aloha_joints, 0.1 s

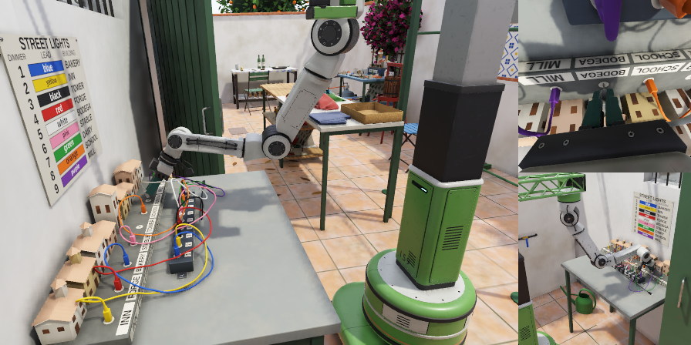R joints 36 23 -30 79 22 -65 -17, 935 -177 69, 58 9 -81, -16 99 0, 11. Torso joints 592. Base. Camera 681 929 562, -12 -92 -38, -99 15 -3
[0.630, 0.409, -0.520, 1.376, 0.377, -1.132, -0.305, 0.12, 0.592, 0.000, 0.000, 0.000]

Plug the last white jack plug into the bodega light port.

[0.628, 0.411, -0.521, 1.365, 0.375, -1.126, -0.304, 0.00, 0.592, 0.000, 0.000, 0.000]
